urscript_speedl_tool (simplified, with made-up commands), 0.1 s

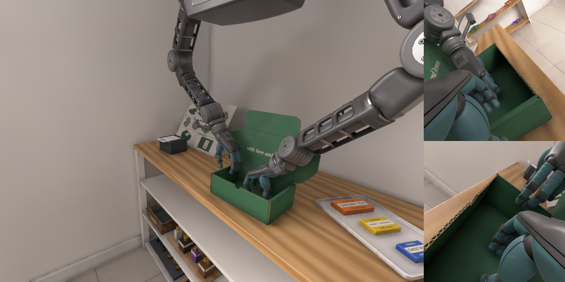R 163 389 633, -1 100 -1, -69 0 72, 36, tips 16 20 124, 23 71 125, 6 72 124, -10 40 65. L 67 324 730, 1 100 0, -69 1 72, 46, tips 15 -16 124, 23 -77 125, 6 -77 126, -10 -40 64. Base. Camera 1185, 1 29 96, 100 -3 0

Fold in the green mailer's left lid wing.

right: speedl(in_tool([0.000, 0.000, 0.000, 0.00, 0.00, 0.00]), a=5)
right: rq_move(147)
right: set_thumb([0.000, 0.000, 0.000])
right: set_index([0.000, 0.000, 0.000])
right: set_middle([0.000, 0.000, 0.000])
right: set_ring([0.000, 0.000, 0.000])
left: speedl(in_tool([-0.001, 0.070, -0.106, 0.53, -0.16, 0.26]), a=5)
left: rq_move(131)
left: set_thumb([0.000, 0.000, 0.000])
left: set_index([0.000, 0.000, 0.000])
left: set_middle([0.000, 0.000, 0.000])
left: set_ring([0.000, 0.009, 0.010])
set_base([0.000, 0.000, 0.00])
